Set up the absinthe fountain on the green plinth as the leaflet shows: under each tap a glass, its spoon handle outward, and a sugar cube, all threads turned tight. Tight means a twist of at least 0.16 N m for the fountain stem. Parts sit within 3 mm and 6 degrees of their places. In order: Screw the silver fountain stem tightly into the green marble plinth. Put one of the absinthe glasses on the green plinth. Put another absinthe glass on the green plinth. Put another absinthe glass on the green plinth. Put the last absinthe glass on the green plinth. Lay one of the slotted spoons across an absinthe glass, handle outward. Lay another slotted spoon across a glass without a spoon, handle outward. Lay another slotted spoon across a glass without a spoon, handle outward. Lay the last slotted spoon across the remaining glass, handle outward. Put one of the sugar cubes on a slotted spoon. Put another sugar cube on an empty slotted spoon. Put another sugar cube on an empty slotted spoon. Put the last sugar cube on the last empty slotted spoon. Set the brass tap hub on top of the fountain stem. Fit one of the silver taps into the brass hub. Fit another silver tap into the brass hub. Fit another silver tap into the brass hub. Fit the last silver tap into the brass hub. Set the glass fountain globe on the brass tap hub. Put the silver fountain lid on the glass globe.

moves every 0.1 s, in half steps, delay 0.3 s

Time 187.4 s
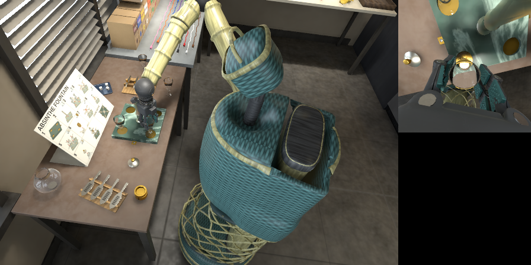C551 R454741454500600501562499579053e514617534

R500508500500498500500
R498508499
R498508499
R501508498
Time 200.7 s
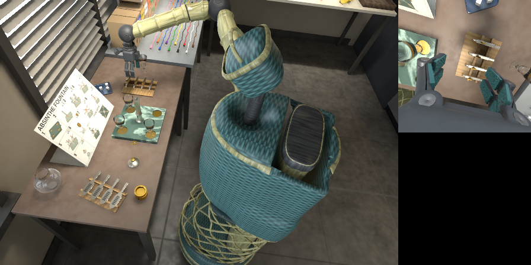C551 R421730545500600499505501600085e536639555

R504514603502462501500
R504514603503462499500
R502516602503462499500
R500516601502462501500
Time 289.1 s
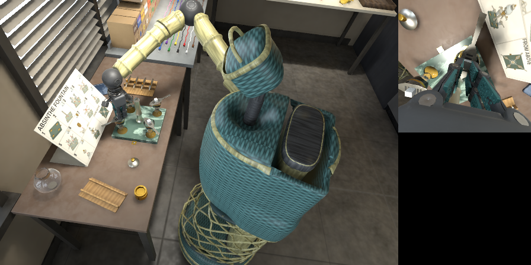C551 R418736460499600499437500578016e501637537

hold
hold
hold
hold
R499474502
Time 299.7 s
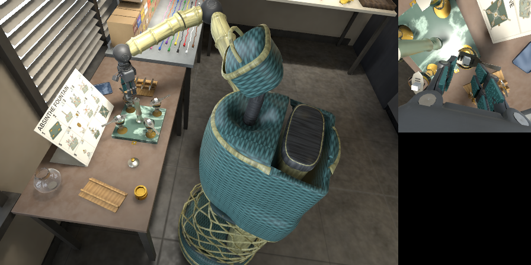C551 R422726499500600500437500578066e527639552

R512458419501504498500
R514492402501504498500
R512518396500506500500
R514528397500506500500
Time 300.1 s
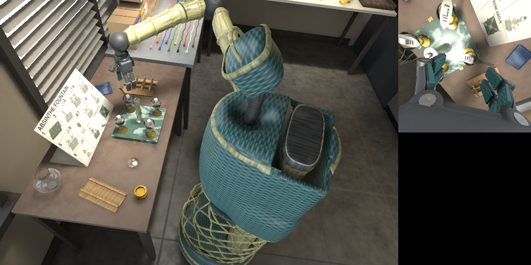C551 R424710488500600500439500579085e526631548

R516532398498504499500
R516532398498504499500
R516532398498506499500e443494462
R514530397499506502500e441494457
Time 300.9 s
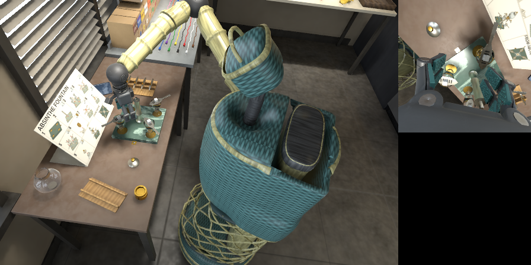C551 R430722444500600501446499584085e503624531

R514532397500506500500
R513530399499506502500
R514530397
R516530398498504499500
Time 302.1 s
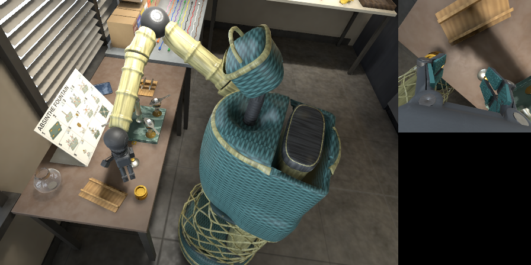C551 R438742378500600501456500590085e464624478

R507514450
R506510465500502500500
R504506479
hold
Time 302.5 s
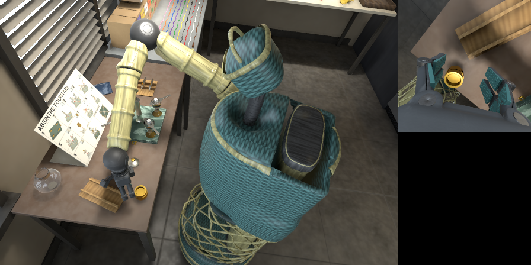C551 R441748361500600500459500591085e458627464

hold
hold
hold
hold
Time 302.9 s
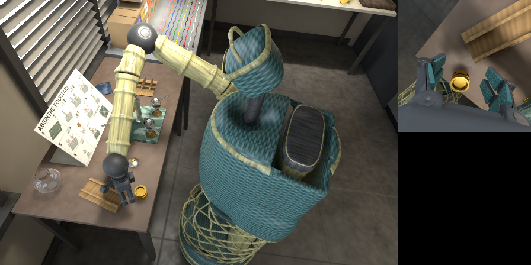C551 R441748360500600501459499591085e457628461

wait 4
R499500502
hold
hold
hold
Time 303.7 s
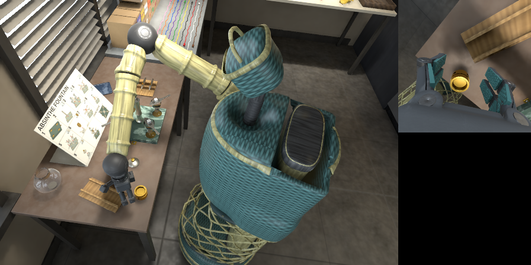C551 R441748360500600501459500591085e457628461

R514512507
R530526515
R546540523
R551546528
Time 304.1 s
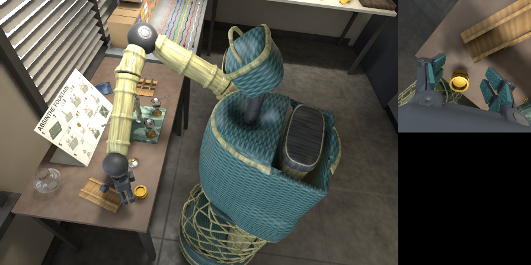C551 R442749360500600501459499591085e457628461

R545548523
R532546516
R518536509
R505524503
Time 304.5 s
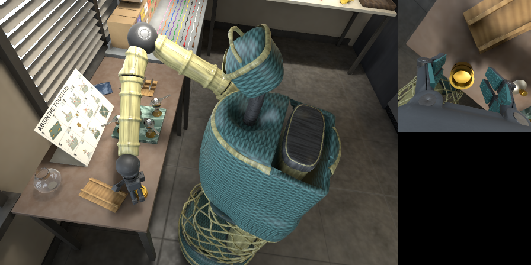C551 R452758365500600500460499591085e456629462

R500512500
hold
hold
hold
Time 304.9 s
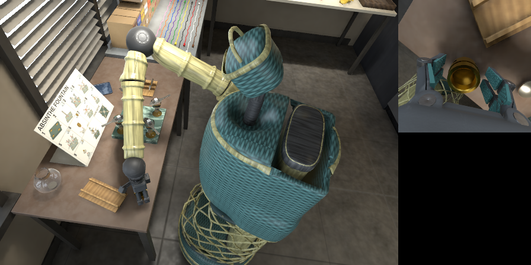C551 R454764366500600501459500591085e455631460

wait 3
R501500498500500500460
R503500499500500500460
R503500499500500500460
R500498500500500500460
R500498500500500500490
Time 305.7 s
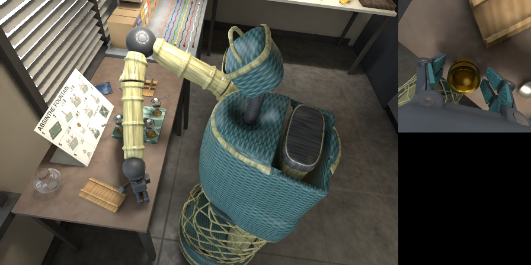C551 R454764366500600501459500591074e455631460

R500498500500500500490
R501498498500500500490
hold
hold
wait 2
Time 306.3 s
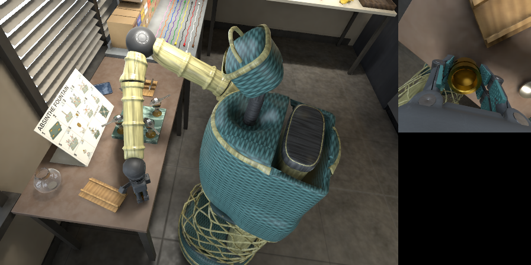C551 R454764366500600501459500591056e455631460

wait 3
R500472504
R498448513500502500500
R494434539500508500500
R490434569500512500500
R485438587498514499500
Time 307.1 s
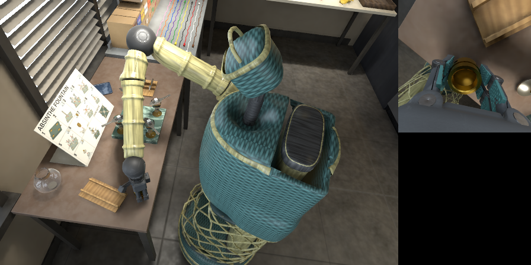C551 R454759367500600500460500592056e457628463

R484446593500516500500
R483450595500516500500
R484450593501516498500
R483450595503518499500
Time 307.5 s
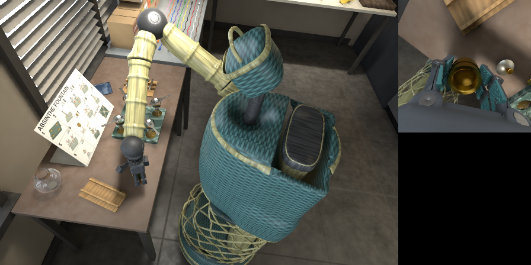C551 R451746385500600500470500595056e468620482

R482452597502516501500
R485452596500516500500
R485450596500516500500
R482450597503518499500
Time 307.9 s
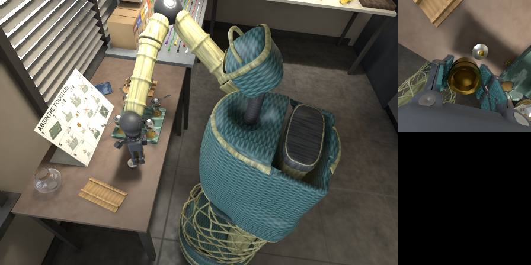C551 R448736405500600500482500598056e482615502

R482450594503518499500
R483450595503516499500
R484450597500516500500
R482452597500516500500
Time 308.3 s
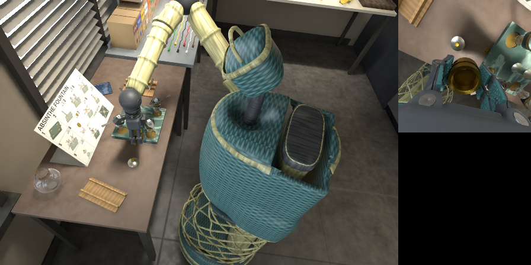C551 R445725426500600500494500600056e499612518

R481452596502516501500
R482450594503518499500
R483450595503518499500
R483450595502516501500
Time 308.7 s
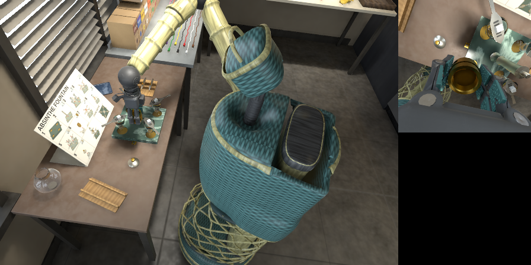C551 R441715447500600499506501600056e515612531

R483456592500516500500e554512534
R486482576501514498500e535518529
R488508559503510499500
R492522534
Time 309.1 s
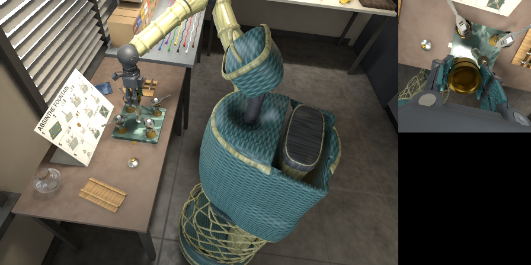C551 R438705467500600499519501598056e529614539

R496524512502502501500
R500514500
hold
hold
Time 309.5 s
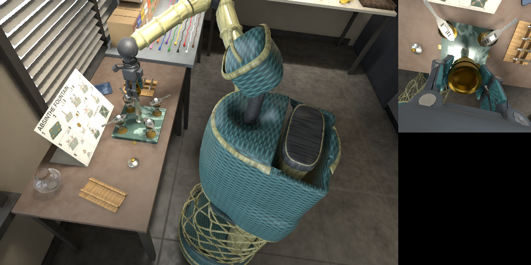C551 R437709476500600500523500597056e531617542

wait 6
R499500497
hold
hold
hold
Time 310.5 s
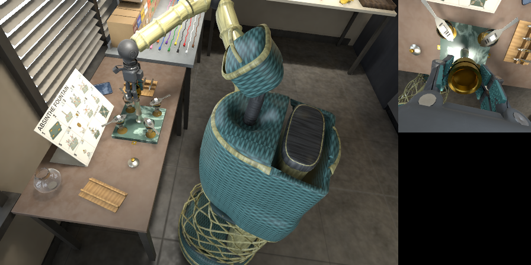C551 R437709475500600500523500597056e531617542

hold
R501500498
R499504497
R499506497
R500508500
R500508500
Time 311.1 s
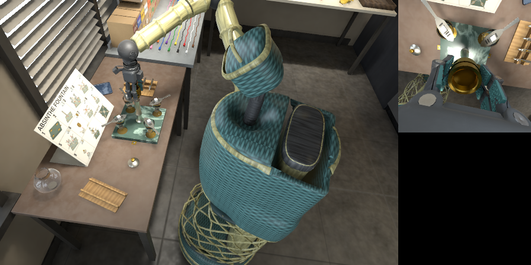C551 R437710475500600500523500597056e530617542

R501508498
R501508498
R501508498
R501508498
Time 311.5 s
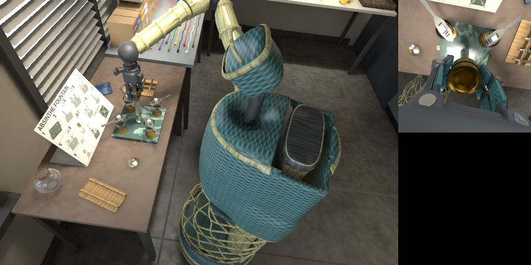C551 R437712475500600500523500597056e530618542

R501508498
R501510498
R501508498
R501504498
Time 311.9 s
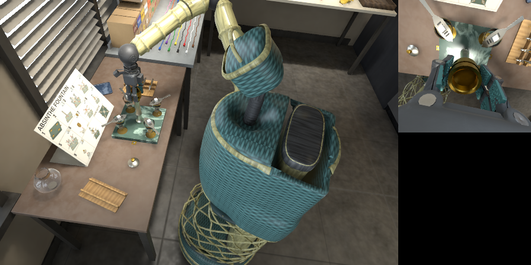C551 R437715475500600500523500597056e529619542

hold
hold
hold
hold
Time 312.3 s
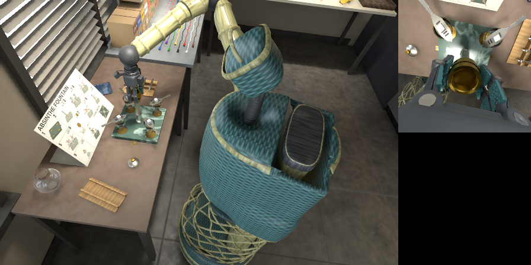C551 R437716475500600500523500597056e528619542

hold
R501500498
R500502500
R500504500
R500498500
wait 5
R499500497500500500529
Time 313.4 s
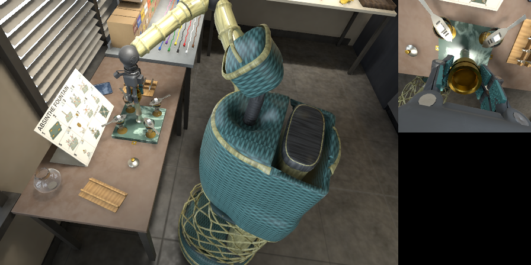C551 R437716475500600500523500597056e529619542

hold
hold
hold
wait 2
R500474500
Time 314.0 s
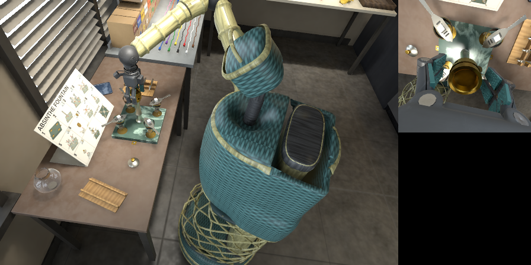C551 R437716475500600500523500597085e528619542

R500446500
R503418499
R501404503500504500500
R500406522500514500500
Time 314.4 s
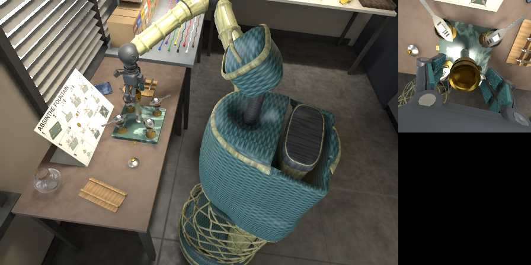C551 R437709475500600500523500597085e530617542

R504426545500524500500
R506476568498536499500
R507530584499546497500
R505560588501548498500e528532530
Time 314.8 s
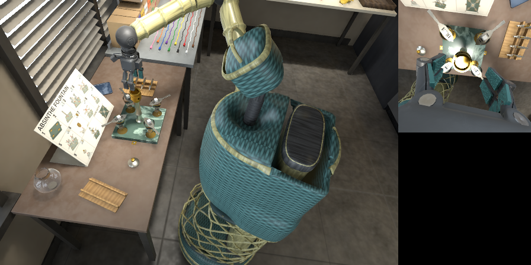C551 R437692480499600500533500594085e539611541

R503568582502546501500
R505570579502544501500
R507568580500544500500
R507568580500544500500
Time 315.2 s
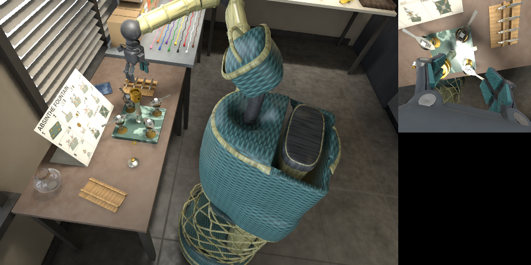C551 R438701498500600499563501578085e546617547

R506568581503544499500
R507568580503544499500
R506568577502544501500
R505568579500544500500
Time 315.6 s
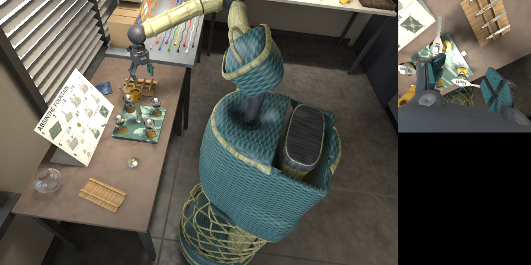C551 R440718518501600499587500549085e550624552

R506568581500544500500
R505568579502544501500
R507566575502542501500
R507558566502538501500e503530513
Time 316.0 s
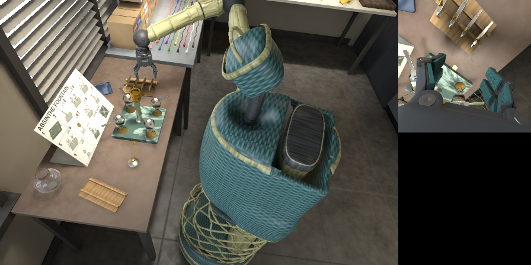C551 R442732534501600499598500521085e552630555

R504550554502532501500e499528511
R502538532502518501500
R501526512502506501500
R499512502
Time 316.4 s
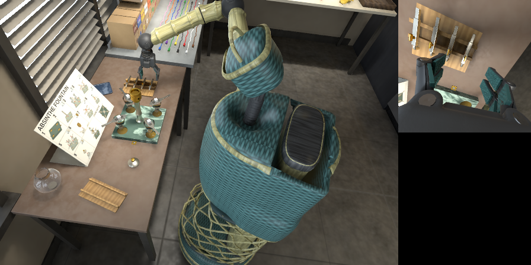C551 R443745548500600499600500492085e552637558

R498502499500500500500
hold
hold
R501498498
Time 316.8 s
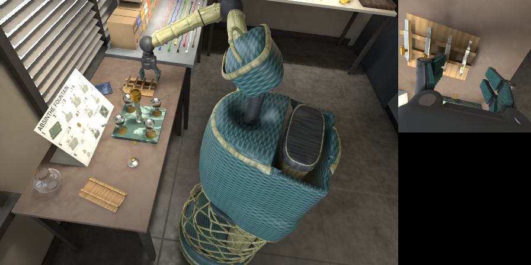C551 R443749550500600499599500489085e551638558

hold
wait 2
R500518504500500500460
R500536509500502500460
R500548509500502500460
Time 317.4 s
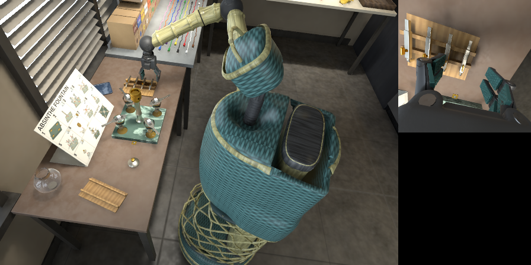C551 R443749550500600499599500489085e551638558

R499546506500500500474
R501536503
R500522500502500501500
R501510498
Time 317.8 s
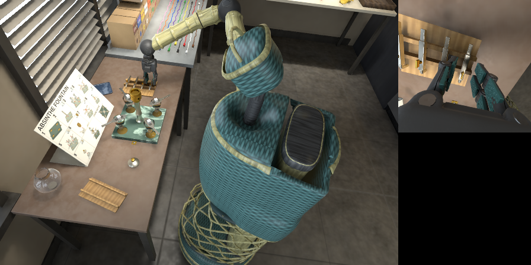C551 R443758552500600499599500489034e548642559

R501502498
hold
hold
hold
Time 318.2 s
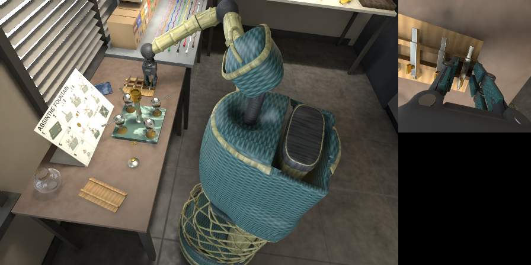C551 R443761552500600500599500489034e547643559

hold
hold
R500500500500500500466
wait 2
R499498497
hold
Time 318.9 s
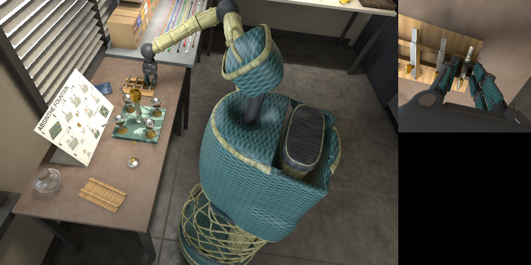C551 R443761552500600500599500489011e547643559

hold
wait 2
R500472496
R501444489500498500500
R505422469500494500500
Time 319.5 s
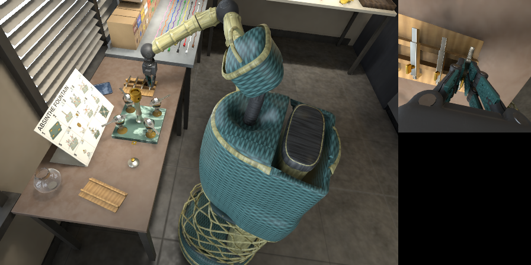C551 R443761552500600500599500489011e547643559

R507416447501488498500
R505420428501482498500
R505428415498480499500
R508432410498480499500
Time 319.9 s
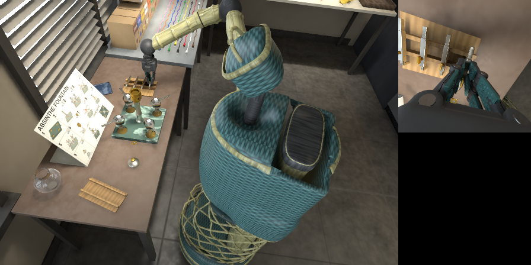C551 R444749548499600500600501492011e552636558

R509434411498478499500
R508434410500478500500
R506432409500480500500e497468483
R508434410499480497500
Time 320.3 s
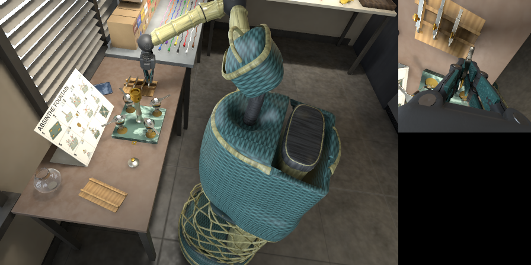C551 R445733530500600500600500507011e554628555

R509434412498478499500
R509434412498478499500
R508434410498480499500
R506434409500478500500
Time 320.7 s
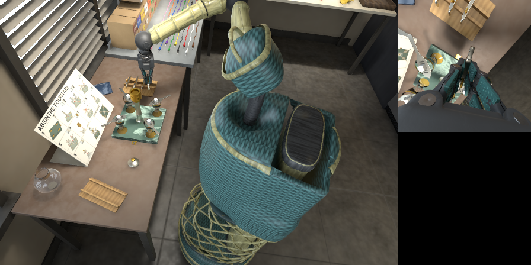C551 R447719511500600500597500522011e553620550

R508432410500478500500
R508432410498480499500
R508434410498480499500e480466472
R508436410498478499500
